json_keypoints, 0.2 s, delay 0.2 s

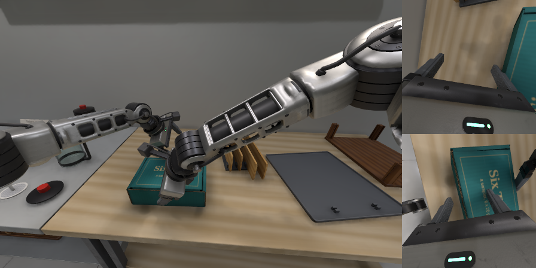R 440 82 75, 36 40 -84, 93 -10 34, 78. L 644 65 84, 38 -46 -80, -88 9 -47, 110. Base. Camera 130 -5 417, 87 -5 -49, -5 -100 0
{"right": {"points": [396.9, 34.1, 175.9, 393.7, 87.4, 57.7, 485.5, 77.4, 91.6]}, "left": {"points": [597.9, 120.2, 179.9, 586.8, 70.7, 53.2, 701.0, 59.6, 114.2]}, "base": [0.0, 0.0, 0.000]}

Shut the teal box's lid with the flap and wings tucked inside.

{"right": {"points": [397.6, 34.2, 170.2, 393.8, 87.3, 52.1, 485.5, 77.4, 85.3]}, "left": {"points": [598.0, 120.3, 179.9, 587.0, 70.8, 53.3, 701.2, 59.7, 114.3]}, "base": [-0.1, 0.0, 0.000]}
